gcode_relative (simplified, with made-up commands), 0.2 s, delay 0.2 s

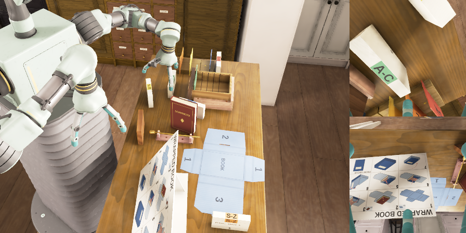R 378 -59 348, 0 0 -100, 0 100 0, 142, tips 0 -82 147, 71 41 147, -71 41 147. L 180 491 81, -13 -7 -99, -86 -49 15, 142, tips 0 93 140, 80 -46 140, -80 -46 140. Base. Camera 985 -456 1098, -43 55 -72, 79 61 0

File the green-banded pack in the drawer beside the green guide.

G4 P0
